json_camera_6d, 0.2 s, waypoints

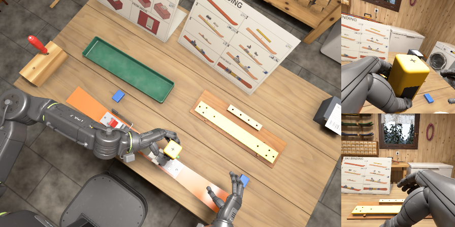R 158 218 719, -20 -57 80, 79 -57 -21, 75, tips 13 -4 104, 18 83 105, 3 84 105, -10 84 102, -23 82 89. L 5 116 707, 66 62 43, -60 77 -19, 36, tips 13 -15 105, 18 -63 105, 4 -64 105, -10 -64 102, -23 -59 92. Base. Camera 972, 2 -23 -97
{"right": {"position": [0.158, 0.218, 0.719], "rotation": [-0.579, -0.589, -0.564, 0.791, -0.574, -0.213], "gripper": 0.075, "thumb": [0.013, -0.004, 0.104], "index": [0.018, 0.083, 0.105], "middle": [0.003, 0.084, 0.105], "ring": [-0.010, 0.084, 0.102], "little": [-0.023, 0.082, 0.089]}, "left": {"position": [0.005, 0.116, 0.707], "rotation": [0.451, 0.128, -0.883, -0.602, 0.775, -0.195], "gripper": 0.036, "thumb": [0.013, -0.015, 0.105], "index": [0.018, -0.063, 0.105], "middle": [0.004, -0.064, 0.105], "ring": [-0.010, -0.064, 0.102], "little": [-0.023, -0.059, 0.092]}, "base": [0.000, 0.000, 0.000]}

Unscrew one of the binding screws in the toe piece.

{"right": {"position": [0.158, 0.218, 0.718], "rotation": [-0.581, -0.587, -0.563, 0.790, -0.574, -0.215], "gripper": 0.075, "thumb": [0.013, -0.003, 0.104], "index": [0.018, 0.083, 0.105], "middle": [0.003, 0.083, 0.105], "ring": [-0.011, 0.084, 0.102], "little": [-0.023, 0.084, 0.089]}, "left": {"position": [0.015, 0.148, 0.695], "rotation": [0.377, 0.191, -0.906, -0.725, 0.669, -0.161], "gripper": 0.021, "thumb": [0.016, -0.046, 0.094], "index": [0.017, -0.044, 0.100], "middle": [0.004, -0.055, 0.103], "ring": [-0.010, -0.059, 0.102], "little": [-0.023, -0.058, 0.092]}, "base": [0.000, 0.000, 0.000]}
